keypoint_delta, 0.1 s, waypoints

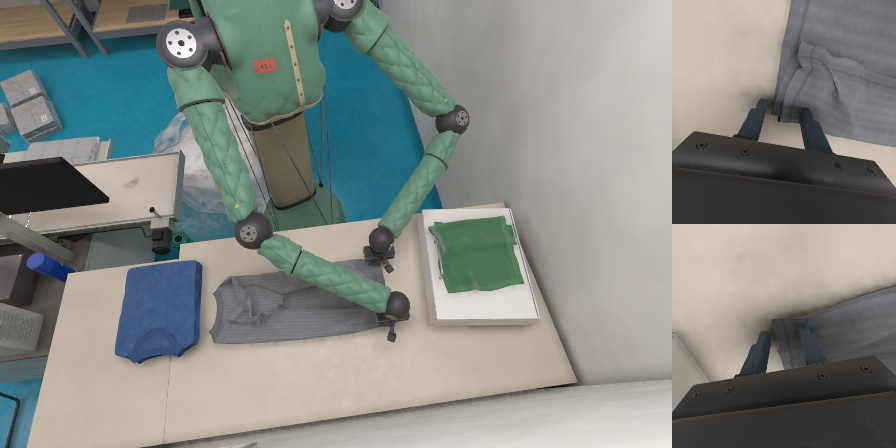R 157 1292 269, 0 100 0, -99 0 -10, 40. L 126 1293 497, 0 100 0, -99 0 -13, 46. Base. Camera 1313, -3 89 46, 100 3 0

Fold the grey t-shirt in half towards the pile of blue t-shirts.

R500507500500499502500499501 L500505500 B500500500
